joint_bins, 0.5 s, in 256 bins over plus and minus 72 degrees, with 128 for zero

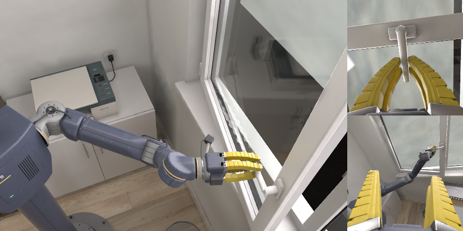R joints 86 38 -16 115 -91 81 12, 425 -129 1577, 17 98 -7, 90 -18 -40, 110. L joints 77 19 -29 84 10 -101 -21, 831 380 1468, 80 60 0, 0 0 -100, 14. Camera 892 -130 2269, -36 51 -78, 82 57 0

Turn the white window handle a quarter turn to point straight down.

128 128 128 128 128 128 128 255 130 128 127 122 125 132 129 2
